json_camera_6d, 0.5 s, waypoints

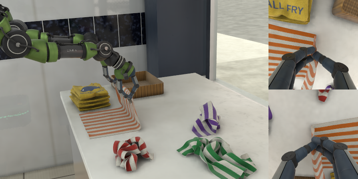R -16 26 1492, 22 91 35, -96 27 -10, 0, tips 0 1 143, 12 4 143, -12 9 147. L -102 -48 1741, 21 91 37, 87 -34 34, 0, tips 0 7 145, 12 -4 146, -12 -5 147. Base. Camera 644, -5 -95 -30
{"right": {"position": [-0.016, 0.026, 1.492], "rotation": [0.185, 0.315, -0.931, -0.957, 0.273, -0.098], "gripper": 0.000, "thumb": [0.000, 0.001, 0.143], "index": [0.012, 0.004, 0.143], "middle": [-0.012, 0.009, 0.147]}, "left": {"position": [-0.102, -0.048, 1.741], "rotation": [-0.437, -0.246, 0.865, 0.874, -0.343, 0.344], "gripper": 0.000, "thumb": [0.000, 0.007, 0.145], "index": [0.012, -0.004, 0.146], "middle": [-0.012, -0.005, 0.147]}, "base": [0.000, 0.000, 0.000]}

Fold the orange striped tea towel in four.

{"right": {"position": [-0.053, 0.064, 1.499], "rotation": [0.226, 0.304, -0.925, -0.956, 0.251, -0.151], "gripper": 0.001, "thumb": [0.000, 0.019, 0.131], "index": [0.012, -0.005, 0.139], "middle": [-0.012, -0.012, 0.137]}, "left": {"position": [-0.139, -0.011, 1.748], "rotation": [-0.402, -0.291, 0.868, 0.900, -0.300, 0.316], "gripper": 0.000, "thumb": [0.000, -0.016, 0.131], "index": [0.012, 0.014, 0.136], "middle": [-0.012, 0.014, 0.137]}, "base": [0.000, 0.000, 0.000]}
